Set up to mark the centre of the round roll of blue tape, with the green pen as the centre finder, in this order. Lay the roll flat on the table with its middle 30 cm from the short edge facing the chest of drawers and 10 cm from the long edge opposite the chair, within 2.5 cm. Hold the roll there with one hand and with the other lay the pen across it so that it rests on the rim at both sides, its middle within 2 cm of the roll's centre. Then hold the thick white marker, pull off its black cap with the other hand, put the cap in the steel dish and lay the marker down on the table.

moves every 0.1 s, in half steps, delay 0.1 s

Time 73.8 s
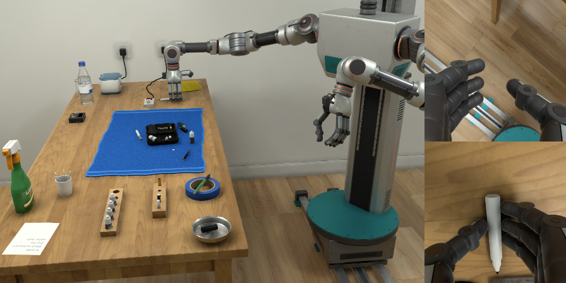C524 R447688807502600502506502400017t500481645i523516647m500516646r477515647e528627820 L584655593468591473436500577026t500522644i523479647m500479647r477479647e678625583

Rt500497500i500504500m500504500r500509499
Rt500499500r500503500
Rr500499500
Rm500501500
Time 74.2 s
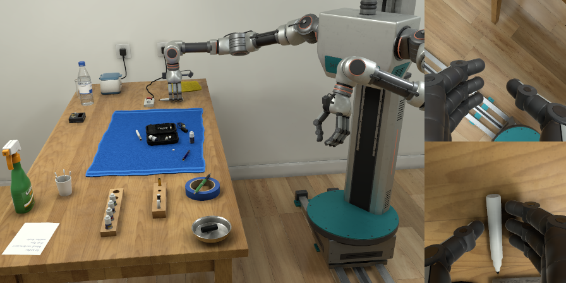C524 R447688807502600502506502400026t500477645i523521647m500521647r477522646e528627820 L584655593468591473436500577026t500522644i523479647m500479647r477479647e678625583

Rr500498500
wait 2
R500486500
R500472502
R503458503500500502500
R508450508499500506500
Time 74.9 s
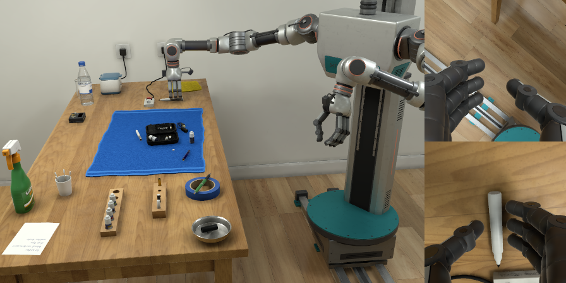C524 R447683807501600502506502400026t500477645i523521647m500521647r477521646e528625822 L584655593468591473436500577026t500522644i523479647m500479647r477479647e678625583

R520450522498500515500
R532450529497500523500e555414598
R535450526496498526500e555340589
R535452518495498522500e550300552
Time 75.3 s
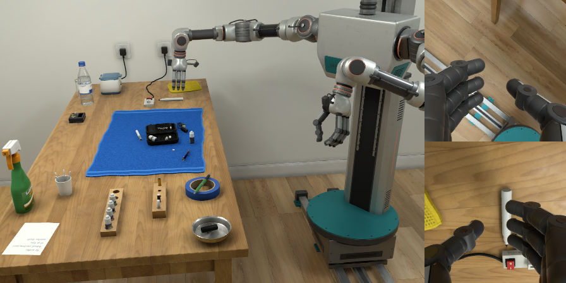C524 R452672813485599502506503400026t500477645i523521647m500521647r477521646e539606840 L583655593467591473436500577026t500522644i523479647m500479647r477479647e678626583

R535450516494500524500e547314523
R539446534494502526500
R543450541492500527500
R538456536494500524500
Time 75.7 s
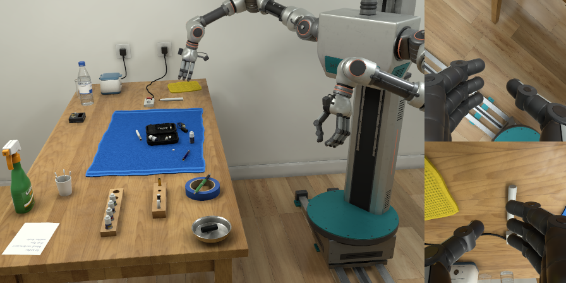C524 R461661818466594499506501400026t500477645i523521647m500521647r477521646e552572845 L584655592467591473436500577026t500522644i523479647m500479647r477479647e679626583

R527468526497500519500
R513484511
R502496501499500502500
hold
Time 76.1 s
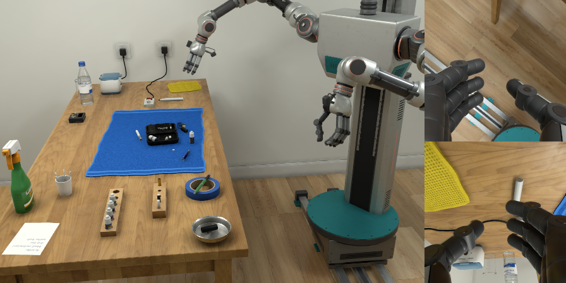C524 R464656821458591498506500400026t500477645i523521647m500521647r477521646e559566847 L584655593467591473436500577026t500522644i523479647m500479647r477479647e678626583

hold
hold
hold
R500500500
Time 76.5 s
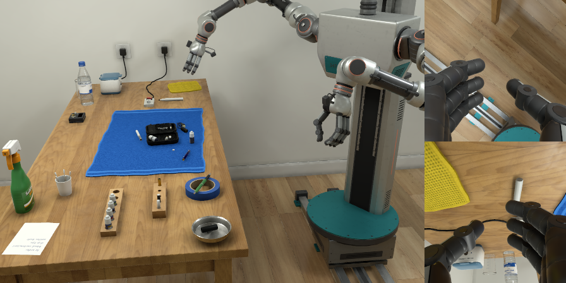C524 R464656821458591497506500400026t500477645i523521647m500521647r477521646e559566847 L584655593468591473436500577026t500522644i523479647m500479647r477479647e678626583

hold
hold
hold
hold
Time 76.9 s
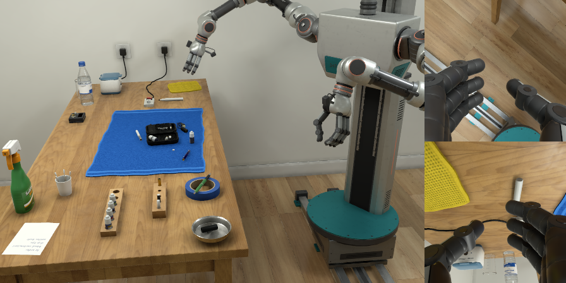C524 R464656821458591497506500400026t500477645i523521647m500521647r477521646e559566847 L584655593468591473436500577026t500522644i523479647m500479647r477479647e678626583

hold
hold
hold
hold
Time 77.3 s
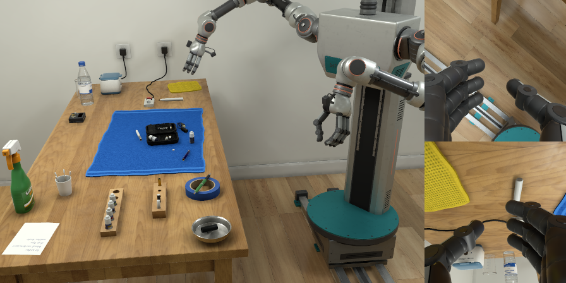C524 R464656821458591497506500400026t500477645i523521647m500521647r477521646e559566847 L584655593468591473436500577026t500522644i523479647m500479647r477479647e678626583

done
